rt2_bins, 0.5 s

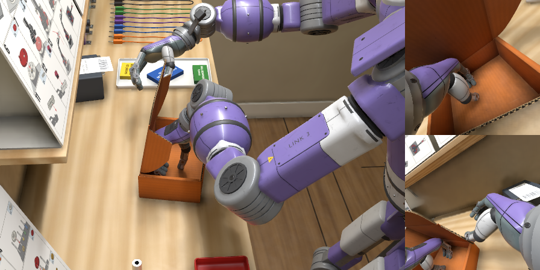R 570 -133 140, -13 85 -50, 99 16 0, 42, tips 14 19 124, 21 76 126, 4 76 126, -12 77 122. L 473 7 19, -11 -2 -99, -98 -17 11, 21, tips 15 -29 125, 21 -64 125, 4 -65 125, -13 -65 121. Base. Camera 176 978 909, 18 -76 -62, -97 -26 4

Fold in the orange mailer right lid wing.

0 103 154 128 128 128 128 140 129 127 128 128 127 128 128 127 128 128 127 128 128 128 128 128 128 128 191 128 128 128 128 127 128 128 128 128 128 128 128 128 128 128
